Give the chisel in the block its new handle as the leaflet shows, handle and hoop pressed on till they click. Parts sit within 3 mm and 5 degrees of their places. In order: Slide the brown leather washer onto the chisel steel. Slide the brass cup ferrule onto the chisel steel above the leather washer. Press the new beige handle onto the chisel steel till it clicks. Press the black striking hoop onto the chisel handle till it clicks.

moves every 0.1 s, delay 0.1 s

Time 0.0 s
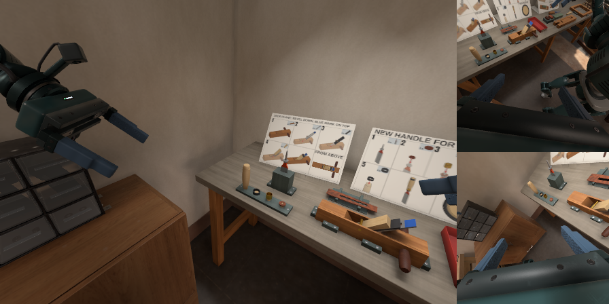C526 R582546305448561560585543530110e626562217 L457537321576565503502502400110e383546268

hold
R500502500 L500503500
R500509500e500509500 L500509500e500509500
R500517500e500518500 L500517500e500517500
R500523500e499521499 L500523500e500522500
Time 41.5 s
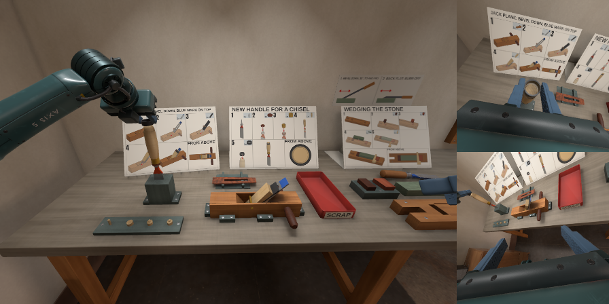C527 R584549303448561560585543530110e628565214 L440543377496563577600500506032e403540280

L500507500
L500507500
L500507500
L500506500
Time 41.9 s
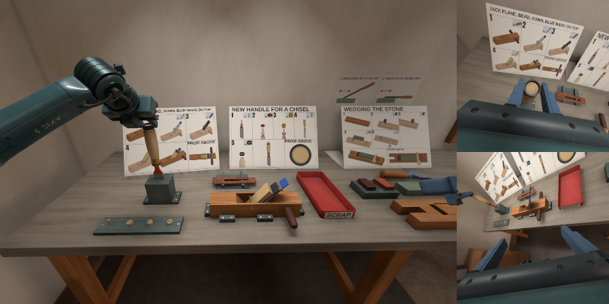C527 R584549303448561560585543530110e628565214 L440546377496563577600500506032e402542280

L500505500
L500503500
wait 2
L500506500
L500508500
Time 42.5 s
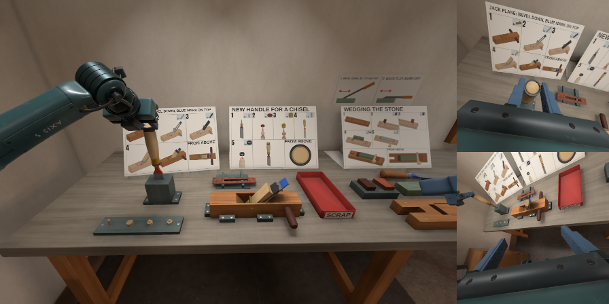C527 R584549303448561560585543530110e628565214 L440547377496563578600500506032e401543280

L500511500
L500513501
L500515501
L500515501
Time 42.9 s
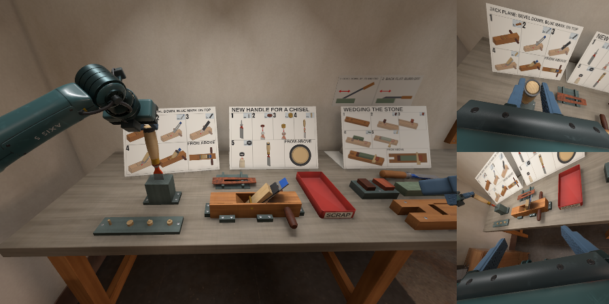C527 R583549303448561560585543530110e628565215 L440548377496561579600500506032e401544280

hold
hold
L500511501
L500507501
L500502501
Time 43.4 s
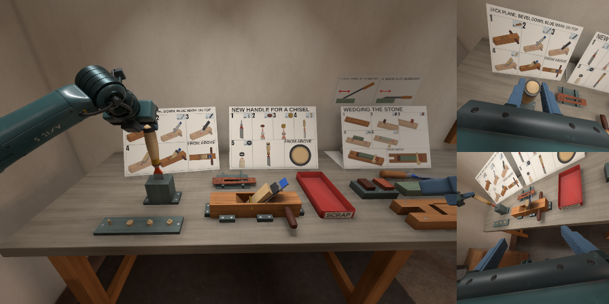C527 R583549303448561560585543530110e628565215 L440548377496561579600500506032e400544280

L500498501
L500496500
L500494500
hold
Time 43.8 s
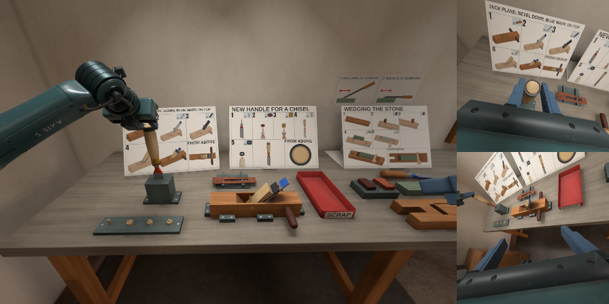C527 R584549303448561560585543530110e628565214 L440548377496564577600500506032e402543280

hold
hold
L500500499
L500502499
L500504499
